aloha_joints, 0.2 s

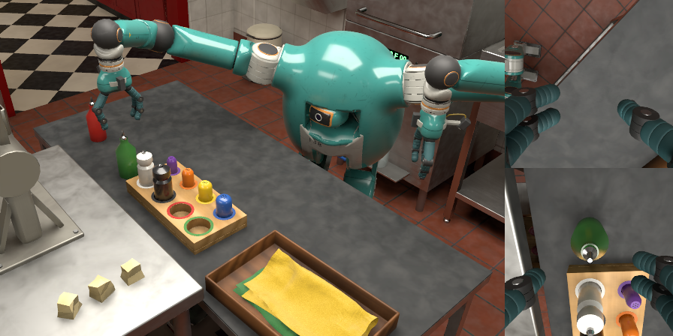R joints 115 100 -65 79 -78 110 39, 481 -510 184, 0 0 -100, -87 50 0, 74, tips 0 -47 145, 12 45 147, -12 45 147. L joints 134 90 -76 113 -64 102 65, 437 268 185, 1 0 -100, 98 17 1, 49, tips 0 34 145, 12 -33 146, -12 -33 146. Torso joints 361. Base. Camera 1552 228 902, -78 -26 -57, -33 95 0
[2.344, 1.565, -1.334, 1.964, -1.114, 1.781, 1.143, 0.39, 0.000, 0.034, 0.145, 0.012, -0.033, 0.146, -0.012, -0.033, 0.146, 1.999, 1.750, -1.126, 1.381, -1.369, 1.925, 0.681, 0.59, 0.000, -0.047, 0.145, 0.012, 0.045, 0.147, -0.012, 0.045, 0.147, 0.361, 0.000, 0.000, 0.000]

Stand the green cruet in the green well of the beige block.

[2.343, 1.565, -1.334, 1.964, -1.114, 1.781, 1.143, 0.39, 0.000, 0.033, 0.145, 0.012, -0.032, 0.146, -0.012, -0.033, 0.146, 1.953, 1.771, -1.138, 1.420, -1.352, 1.865, 0.689, 0.58, 0.000, -0.046, 0.145, 0.012, 0.045, 0.147, -0.012, 0.044, 0.147, 0.361, 0.000, 0.000, 0.000]
